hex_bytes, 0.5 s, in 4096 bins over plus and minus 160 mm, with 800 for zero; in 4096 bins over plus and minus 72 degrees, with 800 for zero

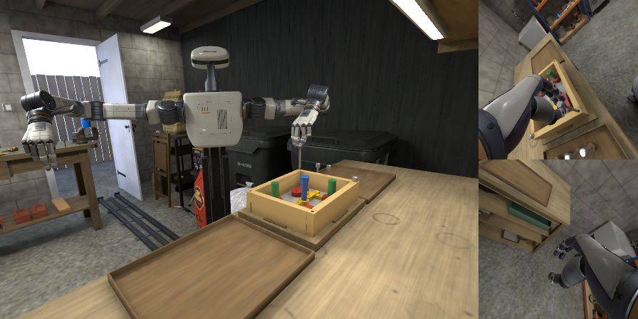R -618 181 744, 0 100 1, 50 1 -87, 38, tips 15 20 125, 24 73 125, 7 73 125, -10 40 66, -22 39 60. L 238 181 933, 1 100 -3, 71 2 70, 10, tips 15 -33 124, 24 -58 125, 6 -57 125, -10 -43 56, -22 -41 51. Base. Camera 384, -1 24 97, 100 4 0

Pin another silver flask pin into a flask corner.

800800800800800800996800800800800800800800800800800800800800800800803808887800800800FFF800800800800800800800800800800800800800800800800800800
